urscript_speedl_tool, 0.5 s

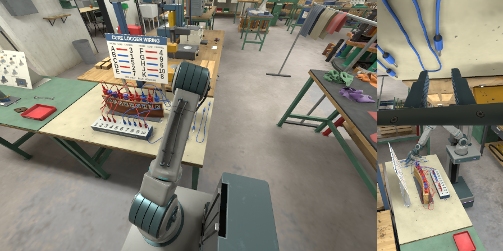R 11 612 760, 15 71 68, -98 2 19, 31. Base. Head -77 47. Camera 680, 0 73 68, 100 0 0

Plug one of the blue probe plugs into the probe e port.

speedl(in_tool([0.007, -0.001, 0.006, 0.01, 0.00, 0.02]), a=5)
rq_move(182)
set_base([0.000, 0.000, 0.000])
set_head([0.00, 0.00])
